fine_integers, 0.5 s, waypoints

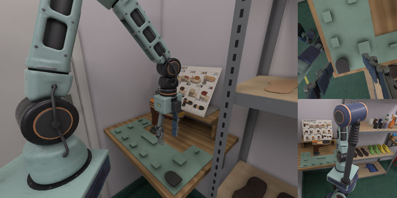R 250 -295 958, 1 -1 -100, 70 -71 1, 72. Base. Camera -234 -275 1284, 94 11 -32, 10 -99 -4
24965,-29470,95789,28977,11865,148,7174,0,0,0

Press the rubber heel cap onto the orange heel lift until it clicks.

17492,-31126,85696,28965,11978,-20,7174,-2,-3,0
